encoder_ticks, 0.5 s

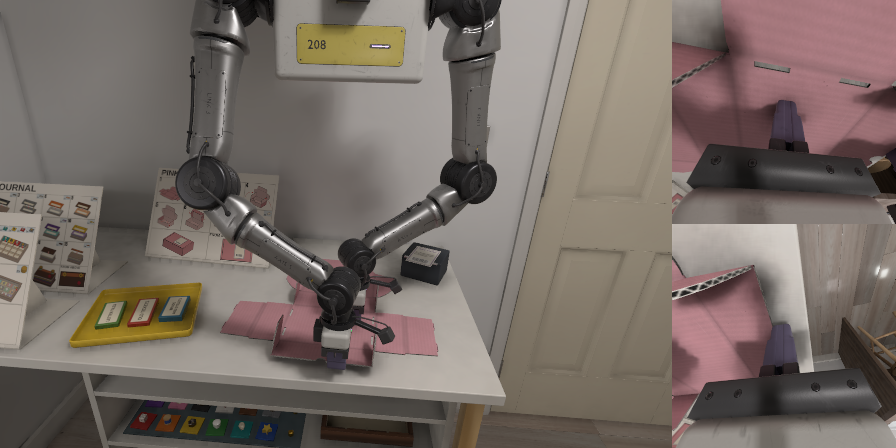R joints 20 11 -84 68 23 -62 -9, 273 -17 827, 1 0 -100, 99 -16 1, 0. L joints -4 14 -73 79 1 -64 -27, 110 31 815, 0 0 -100, 99 -16 0, 0. Torso joints 750. Base. Camera 911 -59 1401, -92 5 -38, 4 100 3
2276,2170,1095,2823,2313,1343,1951,0,2007,2210,1221,2945,2062,1317,1745,0,750,0,0,2048

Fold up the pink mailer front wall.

2279,2206,1122,2927,2460,1247,1895,0,2009,2204,1221,2924,2060,1333,1746,0,749,0,0,2048
